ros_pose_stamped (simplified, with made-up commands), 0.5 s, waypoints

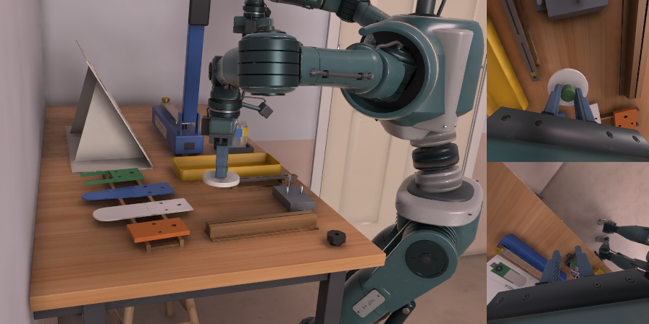R 532 -210 240, 0 -1 -100, -97 -24 0, 28. L 344 294 71, 0 1 -100, -39 92 1, 25. Base. Camera -140 1199 438, 41 -85 -32, -89 -45 6
right_pose: {position: {x: 0.5319, y: -0.2101, z: 0.2403}, orientation: {x: 0.787, y: -0.616, z: 0.002, w: 0.004}}
right_gripper: {position: 0.0283}
left_pose: {position: {x: 0.3439, y: 0.2936, z: 0.0710}, orientation: {x: 0.199, y: -0.980, z: -0.003, w: 0.001}}
left_gripper: {position: 0.0246}
base: {forward: 0.0000, left: 0.0000, turn_left: 0.000}

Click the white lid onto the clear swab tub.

right_pose: {position: {x: 0.5320, y: -0.2102, z: 0.2399}, orientation: {x: 0.787, y: -0.616, z: 0.002, w: 0.004}}
left_pose: {position: {x: 0.3961, y: 0.1015, z: 0.1250}, orientation: {x: 0.351, y: -0.936, z: -0.007, w: 0.001}}
left_gripper: {position: 0.0213}
